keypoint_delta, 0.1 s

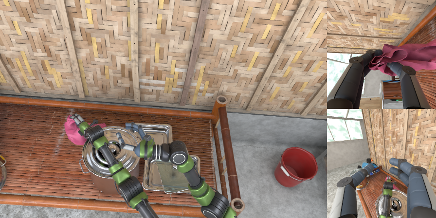R -84 1010 631, -78 -4 62, 62 0 78, 35, tips 0 -27 146, 12 26 147, -12 26 146. L -416 1421 966, -70 7 71, 5 100 -5, 0, tips 0 6 144, 12 -6 147, -12 -8 148. Camera 1783, 6 80 60, 100 -7 0

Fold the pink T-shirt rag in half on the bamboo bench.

R500500500503500503497500496t500500500i500501500m500500500 L471509477495502494494502494t500472482i500524487m500527485
